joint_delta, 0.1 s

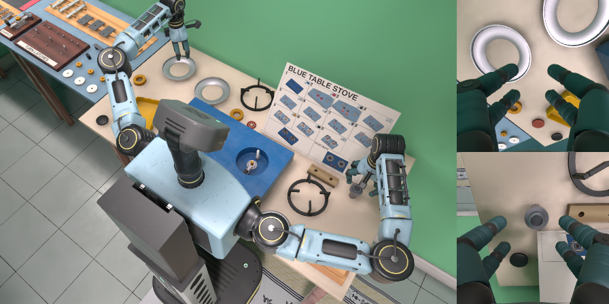R joints 100 76 -92 107 95 -97 -59, 439 -363 106, 0 0 -100, 0 100 0, 60, tips 19 -38 131, 19 38 131, -19 38 131, -19 -38 131. L joints 118 59 -112 65 -79 98 -124, 520 469 165, -1 0 -100, -60 -80 0, 33, tips 18 24 131, 19 -24 131, -19 -24 131, -19 24 131. Torso joints 581. Base. Camera -206 -340 1120, 41 34 -85, 60 -80 -3

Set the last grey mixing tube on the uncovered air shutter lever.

R486499493509492519509490t500505500i500495500m500495500r500505500 L500500500500500500500499t500500500i500500500m500500500r500500500 B500500500
